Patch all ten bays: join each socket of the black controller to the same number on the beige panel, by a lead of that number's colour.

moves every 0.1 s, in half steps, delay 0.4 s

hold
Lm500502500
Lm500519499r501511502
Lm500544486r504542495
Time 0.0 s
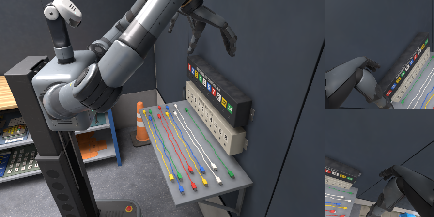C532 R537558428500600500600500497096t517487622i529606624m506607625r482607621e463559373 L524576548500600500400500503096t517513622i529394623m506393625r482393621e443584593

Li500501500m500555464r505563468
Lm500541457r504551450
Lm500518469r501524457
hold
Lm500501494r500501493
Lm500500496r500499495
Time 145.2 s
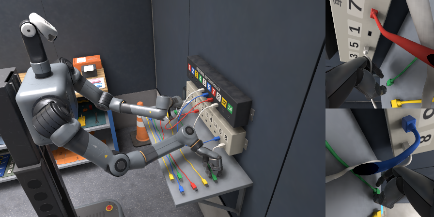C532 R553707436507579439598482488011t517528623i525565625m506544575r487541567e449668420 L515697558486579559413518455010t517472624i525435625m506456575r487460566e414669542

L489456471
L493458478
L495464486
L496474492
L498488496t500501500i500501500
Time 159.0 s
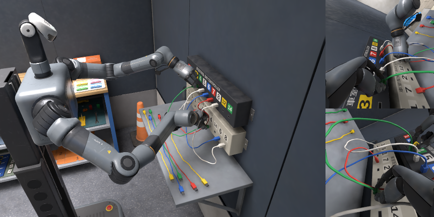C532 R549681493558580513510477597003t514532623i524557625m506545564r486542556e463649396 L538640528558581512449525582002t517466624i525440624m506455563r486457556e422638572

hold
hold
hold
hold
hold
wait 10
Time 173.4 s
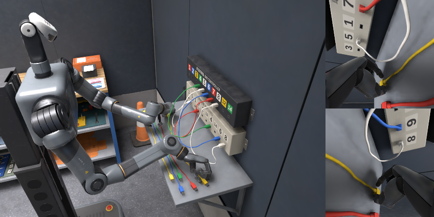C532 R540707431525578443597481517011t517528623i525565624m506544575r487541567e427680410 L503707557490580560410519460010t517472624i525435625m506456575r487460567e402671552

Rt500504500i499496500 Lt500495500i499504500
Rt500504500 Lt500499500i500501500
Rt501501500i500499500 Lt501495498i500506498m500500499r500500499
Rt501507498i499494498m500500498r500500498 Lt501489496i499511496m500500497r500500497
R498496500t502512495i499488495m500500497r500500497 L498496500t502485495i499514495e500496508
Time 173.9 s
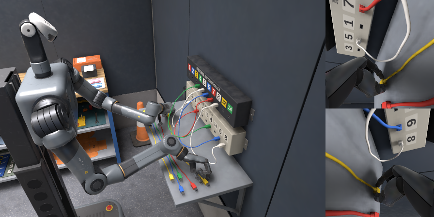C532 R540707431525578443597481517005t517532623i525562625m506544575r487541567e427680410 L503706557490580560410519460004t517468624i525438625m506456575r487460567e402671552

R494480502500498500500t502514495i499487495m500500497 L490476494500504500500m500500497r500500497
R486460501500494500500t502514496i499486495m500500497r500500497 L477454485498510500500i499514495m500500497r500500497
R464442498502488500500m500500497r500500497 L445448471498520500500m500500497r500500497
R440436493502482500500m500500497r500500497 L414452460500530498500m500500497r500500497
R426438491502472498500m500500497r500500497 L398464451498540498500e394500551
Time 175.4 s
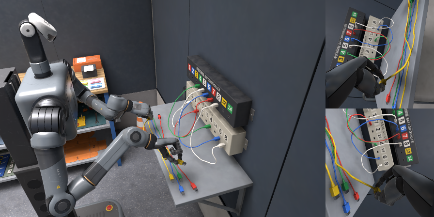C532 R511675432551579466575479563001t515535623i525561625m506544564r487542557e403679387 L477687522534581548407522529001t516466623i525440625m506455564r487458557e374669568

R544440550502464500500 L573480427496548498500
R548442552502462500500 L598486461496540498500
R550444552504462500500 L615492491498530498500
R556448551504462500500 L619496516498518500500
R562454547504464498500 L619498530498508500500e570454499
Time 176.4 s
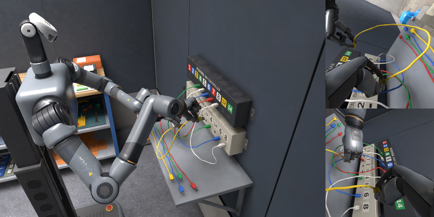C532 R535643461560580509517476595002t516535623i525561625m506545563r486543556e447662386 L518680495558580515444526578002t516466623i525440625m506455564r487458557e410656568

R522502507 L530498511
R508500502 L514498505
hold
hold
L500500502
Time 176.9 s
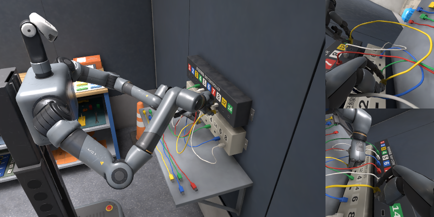C532 R550641467558580515508475597002t516535623i525561625m506545563r486543556e459653394 L539680502558580514444527578002t516466623i525440625m506455564r487458557e423648563

hold
R500500502500498500500
hold
hold
hold
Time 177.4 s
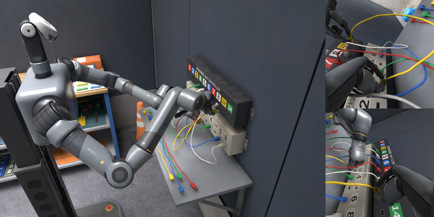C532 R551641467559580515509475596002t516535623i525561625m506545563r486543556e460653394 L540680502559580514444527578002t516466623i525440625m506455564r487458557e424647562

hold
hold
hold
hold
hold
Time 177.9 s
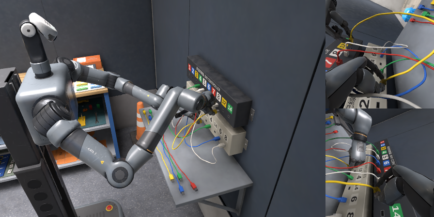C532 R551641467558580516508475597002t516535623i525561625m506545563r486543556e460653394 L540680502559580514444527578002t516466623i525440625m506455564r487458557e424647562

hold
hold
R510500502496500500500 L506502502498506502500
R522498503492498502500 L514502505496512502500
R522498505492498502500 L516500509496508502500
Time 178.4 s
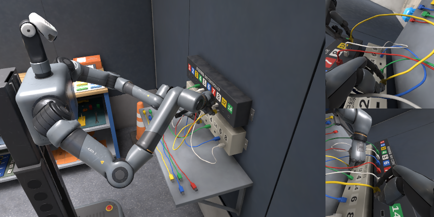C532 R551641467558580516508475597002t516535623i525561625m506545563r486543556e460653394 L540680502559580514444527578002t516466623i525440625m506455564r487458557e424647562

R516500505 L514500507
R510500502 L510498502
R506496500 L506498502
R504498498 L502500504
R504500496 L502500506
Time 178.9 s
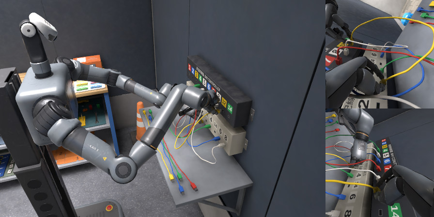C532 R555642468558581513507480598002t516535623i525561625m506545563r486543556e463650396 L543680503558581509448529580002t516466623i525440625m506455564r487458557e426643563

R502500502 L504500500
R500500510 L504500490
R502502506 L504502494
R504502498 L504500502
hold
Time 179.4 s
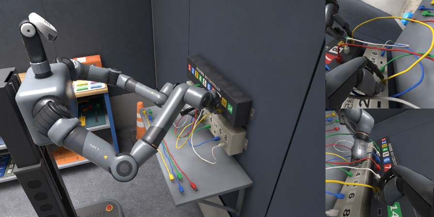C532 R556641468558581513507480598002t516535623i525561625m506545563r486543556e464648397 L544680504558581509448529580002t516466623i525440625m506455564r487458557e427642563

hold
R504502500
hold
hold
hold
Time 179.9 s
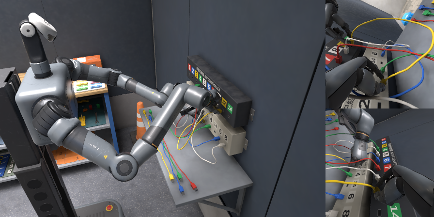C532 R556641468558581513507480598002t516535623i525561625m506545563r486543556e464648397 L545680503558581509448529580002t516466623i525440625m506455564r487458557e428642562

hold
hold
R510502502t504515495i499483493 L508502504t502483494i498517493m500500499r500499500
R516504503t504519493i498479491 L514504507t503479492i499520491
R518504503 L516504507i498521491
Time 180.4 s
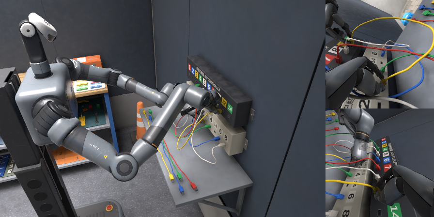C532 R556641468558581513507480598002t516535623i525561625m506545563r486543556e464648397 L545680503558581509448529580002t516466623i525440625m506455564r487458557e428642562

R518506503t504520493 L518506507
R518506503500502500500 L518506509
R520508503 L518506509
R520508503
hold
hold
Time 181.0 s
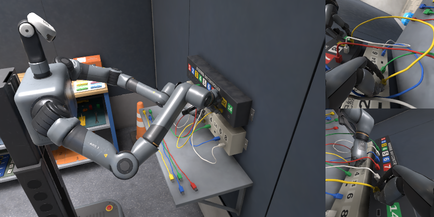C532 R558641469558581513507480598002t517535623i525560624m506545563r486543556e465647399 L546680504559581509448529580001t514465623i525442624m506455563r486457557e429641561

R512506501t502511497i499490496 L510506506t505481494i499517493m500500501
R506504500t500501500i500500501 L504504504t504492497i500507497m500501505r500502504
R500504498t500499500i500501500 L500504502500500500500t503504500i500496500m500499507r500502507
R494502498500500502500t500499500i500502500 L494502500500500502500t503508501i501492501m500501509r500500507
R484504497500498508500t500498499i500501499 L488504495502498510500t503509501i501492501m500501507r500500506
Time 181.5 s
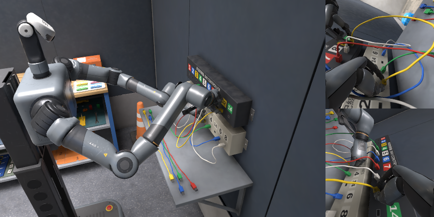C532 R558641469558581513507479598002t517534623i525560624m506545563r486543556e465647399 L546680504558581509448529580001t514466623i525442624m506455563r486457557e429641561

R476504497499496514500t500498500i500502500 L484506491505498518500r500501504
R480502495497496514500t501494500i501505500m500499504r500499504 L484504491505498518500t500502500i500498500m500500502
R488502495498496510500i500504500m500500506r500499505 L490502494503498512500
R494502500500498506500i500502500m500500506r500499505 Li500501500
Rm500500506r500499505 L500500500500500502500
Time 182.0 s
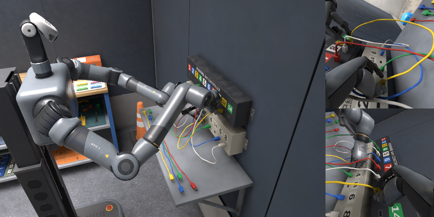C532 R556642469554583513507480598006t516531623i525562624m506545563r486543556e465648398 L545681504554583510446525580012t517474624i525433625m506456574r487459565e429641562

Rm500499505r500499505 L500500500
Rm500499504r500499504
hold
hold
Rt500505500i500496500m500500501 Lt500495500i500505500
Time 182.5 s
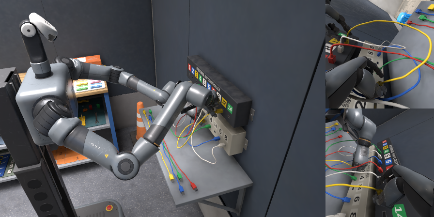C532 R553643468549586513506481598013t517526624i525566625m506544572r487541563e465647397 L543682502548587513444519580013t517474624i525433625m506456575r487460567e430638562

R500502500
Rt500505500i500496500 Lt500495500i500506500
Rt500504500i500496500 Lt500496500i500506500
Rt500504500i500496500 Lt500496500i500506500
Rt500504500i500496500 Lt500496500i500506500
Rt500504500i500496500 Lt500496500i500506500
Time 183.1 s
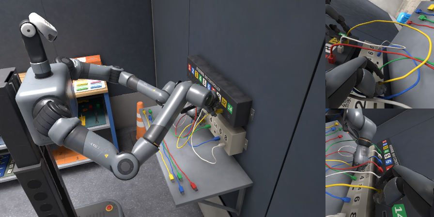C532 R553643468549586513506481598007t517530624i525563625m506543575r487540566e465647397 L543682502548587513444519580007t517470624i525438625m506456575r487460567e431638562

Rt500504500i500496500 Lt500495500i500506499
Rt500504500i500495500 Lt500499500
Rt500504500i500495500 Lt500494498i499508497m500500499r500500499
Rt500503499i500497499 Lt501488496i499513495m500500497r500500497
Rt500509497i499492497m500500498r500500499 Lt502485495i499515494
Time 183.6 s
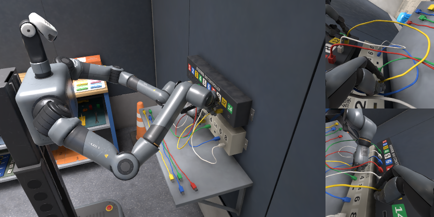C532 R553643468549586513506481598000t517536624i524557625m506543575r487540566e465647397 L543682502548587513444519580000t517465624i524445626m506456575r487460567e431638562

Rt501514496i499487495m500500497r500500497 Lm500500497r500500497
Rt501514496i499486495m500500497 Lm500500497r500500497
Rm500500497r500500497 Lm500500497r500500497
Rm500500497r500500497 Lm500500497r500500497
Rt502514495i499486494m500500497
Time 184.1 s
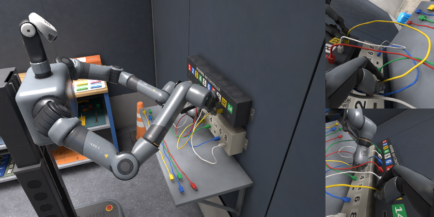C532 R553643468549586513506481598000t517538624i524555625m506544574r487540566e465647397 L542682502548587513444519580000t516464624i524448625m506456572r487460564e431638562

Rt502515495m500500497r500500497 Lm500500497r500499497
R504498500m500500497 L502500500
R506496500i499486494m500500497r500501497 L506498502m500500497r500499498
R512496503m500500497 L512498503
R520500505 L520500507m500499498r500499499
R528504507m500501498r500501499 L528502509
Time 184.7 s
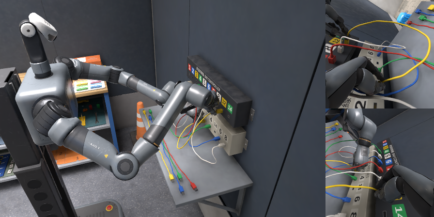C532 R553643468549586513506481598000t517538624i524554625m506544568r487540560e465647397 L542682502548587513444519580000t516464624i524448625m506456567r487459559e431638562

R536506510 L535504514
R540506510 L539506516500500500500
R540506510 L539508518
R536510510 L539506520
Rt501511497i500493497 L539508522
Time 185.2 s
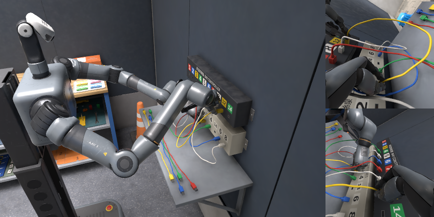C532 R554642468549586513506481598000t517537624i524553625m506544564r487542557e466645399 L544681502548587512444520580000t517466624i524450625m506455564r486458557e432637560

R536514506t501510497m500500502r500500501 L539510522
R536516506m500499503r500500502 L539512522
hold
R536514506t501513496i500492497 L539510524
R524512503 L527506519
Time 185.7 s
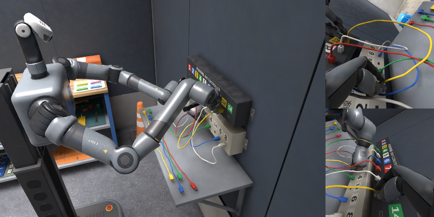C532 R556641469548587513506481598000t517536625i524552624m506545564r487542557e468643401 L545681501547587512444520581000t517469624i524452624m506455564r486458557e434636558

R502508496t501515495i499491496m500501499 L505502512
R492508496t501516495i499489496r500500499 L496500508
R494506498t501510497i500493497 L496500506
Ri499493498m500500501r500500501
hold
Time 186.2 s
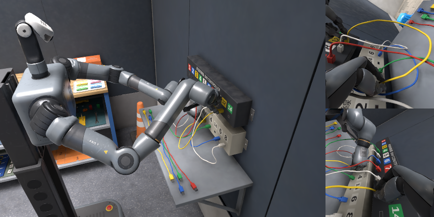C532 R556641469549586514506481598000t517536624i524552625m506544567r487542559e468644400 L545682502548587512444520580000t517468624i524452624m506455564r486458557e434636558

R498504500 L502496502
R498504500m500499502r500499501 L502496500
hold
R504504502 L506498502
R514506503 L514498505
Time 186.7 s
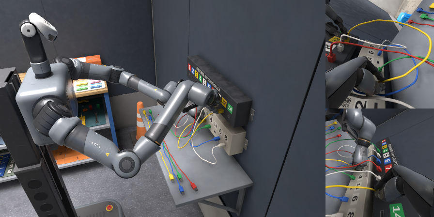C532 R555642468549586514506481598000t516539624i524553625m506544567r487542560e466646398 L544682503548587512444520580000t515466624i524450625m506455564r486458557e431637561

R520506507 L522500509e512482493
R528508509 L530502511
R528510507 L531502513
R528512505
hold
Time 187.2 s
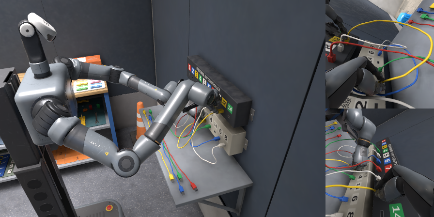C532 R555641469549586513506481598000t516540623i524553625m506544569r487541560e467645399 L544682502548587512444520580000t516466624i524450624m506455564r486458557e432637560

hold
hold
R526516505 L527502515
hold
R532516507 L533502514
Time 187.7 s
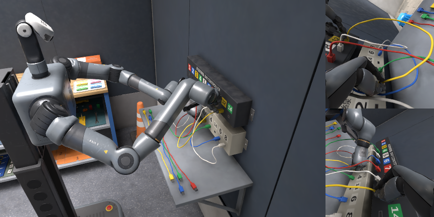C532 R556641469549586513506481598000t517539624i524552625m506544569r487541560e468644400 L545682502547587512444519580000t516468624i524452624m506455564r486458557e434635559

R538516510 L537502514
R538520510 L537506516
R538522508 L537510518
hold
R538520508 L535508518
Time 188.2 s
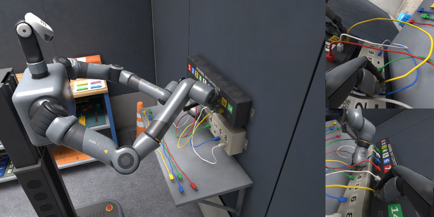C532 R556641469548586513506481598000t517538624i524551625m506544569r487541560e468643400 L545682502547587512444519580000t517469624i524452624m506455564r486458557e434635558

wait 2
R526518505 L523504515
R514516503 L512502511
R502516500 L500502506
R492514498 L490500504
R492510500 L490498502
